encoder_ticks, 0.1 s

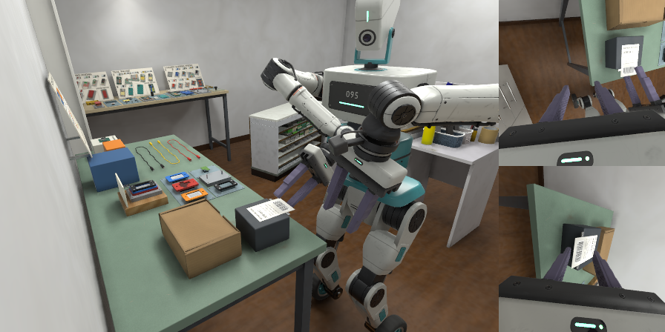R joints 108 -13 -118 106 -128 88 42, 481 68 92, 83 -6 -56, 56 -4 83, 53. L joints 115 55 -110 84 -61 85 26, 505 288 168, 0 -30 -95, -1 -95 30, 60. Torso joints 347. Base. Camera 935 629 519, -48 -78 -41, -84 54 -4
3281,1904,700,3255,589,3045,2524,53,3354,2671,801,3002,1357,3012,2343,60,347,0,0,2048

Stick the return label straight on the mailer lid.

3279,1905,699,3253,587,3042,2523,13,3354,2671,801,3001,1357,3012,2343,60,347,0,0,2048
